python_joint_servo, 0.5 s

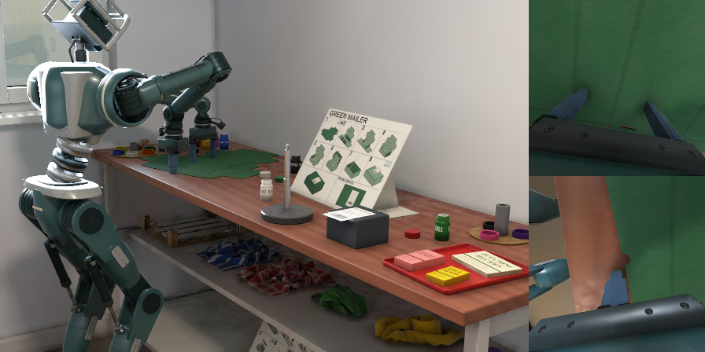R joints 109 18 -129 116 97 -54 -5, 344 -67 12, -4 0 -100, 100 7 -4, 0. L joints 85 3 -101 47 94 -78 -41, 580 32 15, 0 0 -100, -100 -7 0, 100. Torso joints 396. Base. Camera -1303 -2071 577, 71 67 -22, 69 -73 1
right.servo_j([1.899, 0.311, -2.243, 2.022, 1.690, -0.936, -0.089])
right.gripper.move(0.000)
left.servo_j([1.480, 0.052, -1.756, 0.827, 1.637, -1.369, -0.724])
left.gripper.move(0.100)
torso.move(0.396)
base.move(0.000, 0.000, 0.000)

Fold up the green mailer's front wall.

right.servo_j([1.908, 0.326, -2.211, 1.973, 1.749, -0.977, -0.164])
left.servo_j([1.458, 0.045, -1.764, 0.811, 1.631, -1.350, -0.731])
torso.move(0.395)
